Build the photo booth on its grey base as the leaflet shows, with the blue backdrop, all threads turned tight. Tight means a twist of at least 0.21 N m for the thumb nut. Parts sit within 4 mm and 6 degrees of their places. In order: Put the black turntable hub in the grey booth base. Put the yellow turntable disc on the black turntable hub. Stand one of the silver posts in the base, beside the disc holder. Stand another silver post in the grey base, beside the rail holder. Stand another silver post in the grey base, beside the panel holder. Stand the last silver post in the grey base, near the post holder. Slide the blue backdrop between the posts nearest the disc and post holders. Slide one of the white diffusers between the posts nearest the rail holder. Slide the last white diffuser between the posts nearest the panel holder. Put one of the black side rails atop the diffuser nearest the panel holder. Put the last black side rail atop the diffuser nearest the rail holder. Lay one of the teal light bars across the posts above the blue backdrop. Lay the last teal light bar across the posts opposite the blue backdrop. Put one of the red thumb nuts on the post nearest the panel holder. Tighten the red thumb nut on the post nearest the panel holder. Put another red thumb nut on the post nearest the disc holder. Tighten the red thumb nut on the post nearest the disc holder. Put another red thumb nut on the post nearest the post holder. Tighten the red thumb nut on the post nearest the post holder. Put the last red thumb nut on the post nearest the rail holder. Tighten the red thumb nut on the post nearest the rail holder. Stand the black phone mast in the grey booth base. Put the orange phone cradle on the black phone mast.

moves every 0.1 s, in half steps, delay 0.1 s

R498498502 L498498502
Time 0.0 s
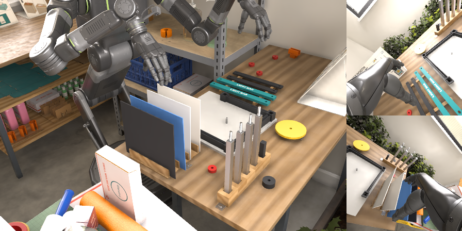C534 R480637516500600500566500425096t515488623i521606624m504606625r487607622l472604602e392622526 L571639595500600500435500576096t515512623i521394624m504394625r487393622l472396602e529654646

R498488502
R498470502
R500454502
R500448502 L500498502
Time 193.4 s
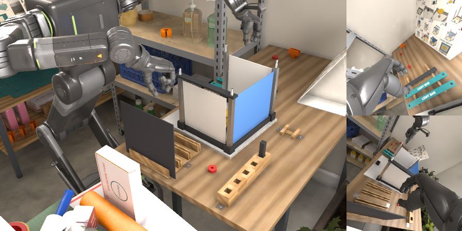C534 R484635487508600505576491564023t515528625i524566626m507566626r490540566l478539559e388588453 L572645597499600500434500425035t515479624i524428625m507429625r490460566l478461560e520583647

L529584554e499552522
L516598532e503546508
L506606515
L499610504
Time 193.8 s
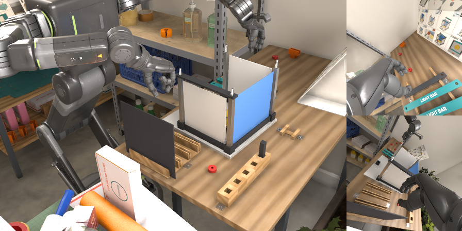C534 R484635487508600505576491564023t515528625i524566626m507566626r490540566l478539559e388588453 L579661608499600500434500425035t515479624i524428625m507428625r490460566l478461560e519593652

L496604499
L496594499
L496576499
L496558499
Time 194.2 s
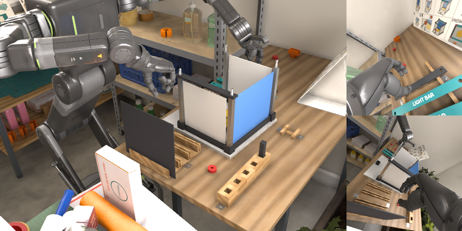C534 R484635487508600505576491564023t515528625i524566626m507566626r490540566l478539559e388588453 L579682609500600501434500425035t515479624i524428625m507428625r490460566l478461560e521600648

L496536497
L498514500
hold
L498496500
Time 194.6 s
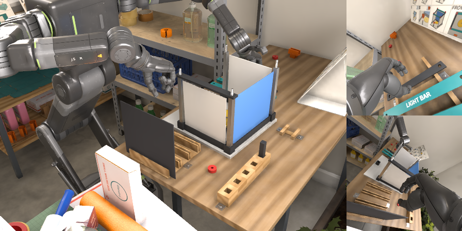C534 R484635487508600505576491564023t515528625i524566626m507566626r490540566l478539559e388588453 L579691609500600500434500425035t515479624i524428625m507428625r490460566l478461560e523603645

hold
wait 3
L496496497
L495496495
hold
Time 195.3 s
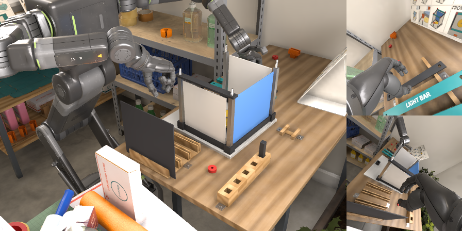C534 R484635487508600505576491564023t515528625i524566626m507566626r490540566l478539559e388588453 L579691608500600500434500425035t515479624i524428625m507428625r490460566l478461560e523603645

hold
hold
L498510502
L496524501500498500500
L496534501
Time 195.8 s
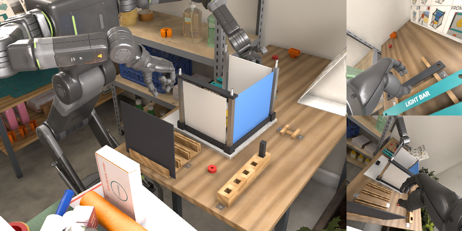C534 R484635487508600505576491564023t515528625i524566626m507566626r490540566l478539559e388588453 L579691608500600500434500425035t515479624i524428625m507428625r490460566l478461560e523604645

L496534499t500497500i500502500m499502500
L496532499t500495500i500504500m499505500
L494526499t500495500i500504500
L496516499t500495500i500504500m500504500
